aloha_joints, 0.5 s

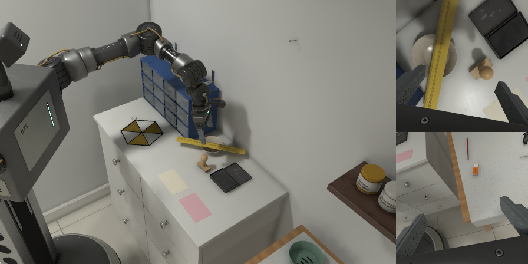R joints 10 83 -8 98 -54 24 -115, 492 -497 202, 49 57 -66, 68 -72 -12, 110. L joints 102 43 -115 86 -64 3 -52, 621 371 150, 22 -2 -98, -9 -100 0, 105. Torso joints 749. Camera 756 -822 1191, -11 75 -65, 99 16 2
[1.786, 0.742, -2.006, 1.495, -1.117, 0.045, -0.900, 0.96, 0.176, 1.452, -0.145, 1.709, -0.939, 0.420, -1.999, 1.00, 0.749]

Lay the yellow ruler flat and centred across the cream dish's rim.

[1.809, 0.737, -1.968, 1.650, -1.172, 0.005, -0.754, 0.99, 0.178, 1.451, -0.146, 1.709, -0.940, 0.419, -1.999, 1.00, 0.749]
